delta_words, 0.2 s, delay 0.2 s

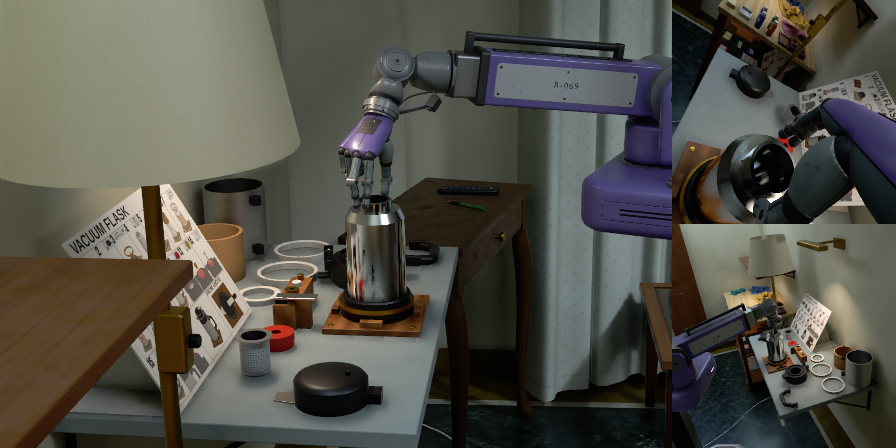R 45 466 1752, -1 100 1, -51 1 -86, 70, tips 15 5 122, 24 90 123, 7 90 123, -8 31 77, -18 32 69. Base. Camera 694, -1 28 96, 100 4 0

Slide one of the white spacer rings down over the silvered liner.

R left 50 up 21 away 9 tipaway 0 open 1t500499501i500500500m500500500r500500501l500501501
